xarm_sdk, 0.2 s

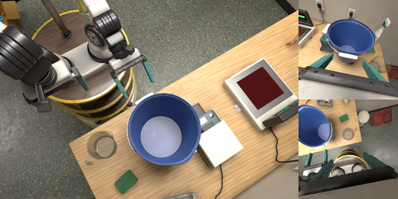R 426 -79 484, 0 0 -100, 0 -100 0, 110. L 446 146 283, 71 1 -70, 1 -100 -1, 110. Camera 718 28 1101, -24 15 -96, 52 85 0
right.set_servo_cartesian([426.2, -79.2, 483.6, 180.0, 0.1, 0.0])
right.set_gripper_position(850)
left.set_servo_cartesian([446.1, 145.6, 283.4, -179.5, -45.2, 0.4])
left.set_gripper_position(850)

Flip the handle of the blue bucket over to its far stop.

right.set_servo_cartesian([427.5, -79.1, 483.2, 180.0, 0.1, 0.0])
left.set_servo_cartesian([467.5, 145.3, 262.6, -179.7, -45.3, 0.5])
